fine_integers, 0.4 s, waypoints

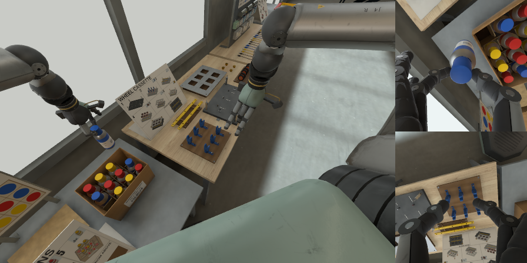R 444 -338 375, 0 0 -100, -50 87 0, 37, tips 0 -28 145, 23 102 129, 0 26 147, -23 100 132. L 643 252 313, 12 0 -99, -99 -3 -12, 28, tips 0 24 145, 23 -78 145, 0 -22 146, -23 -78 145. Base. Camera 127 -26 803, 57 -21 -79, -34 -94 0
44363,-33812,37485,-8137,30341,47,3681,0,-2837,14506,2303,10229,12919,0,2614,14651,-2303,9993,13156,64330,25243,31269,-21884,21306,-1320,2764,0,2376,14459,2303,-7832,14499,0,-2158,14628,-2303,-7763,14488,0,0,0

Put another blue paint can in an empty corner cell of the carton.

44304,-33794,37523,-8138,30341,26,3675,0,-2811,14507,2303,10265,12873,0,2645,14644,-2303,10327,12820,58061,22166,31646,-20739,22359,-1443,1299,0,1063,14076,2303,-7803,14517,0,-184,13933,-2303,-7769,14482,7,1,-5
